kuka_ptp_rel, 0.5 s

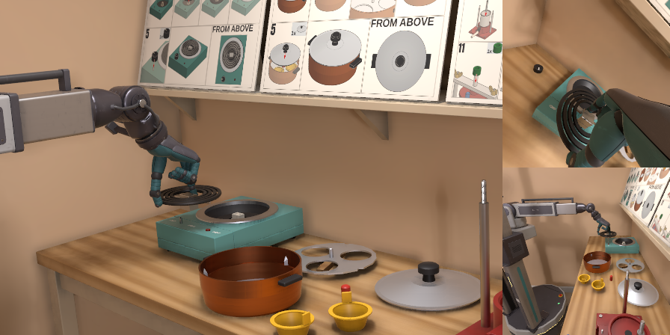R joints 66 88 125 -3 -54 4, 344 -643 139, -2 4 -100, 35 -93 -5, 45, tips 15 2 122, 16 91 122, 7 32 70, -8 28 64, -17 31 56. Torso joints 706. Base. Camera -1129 -259 520, 91 -34 -22, -36 -93 -8

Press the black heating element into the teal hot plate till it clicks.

PTP_REL {A1 0.27, A2 -1.00, A3 100.6, A4 -0.42, A5 1.35, A6 -0.08}
GRIP(29.8)
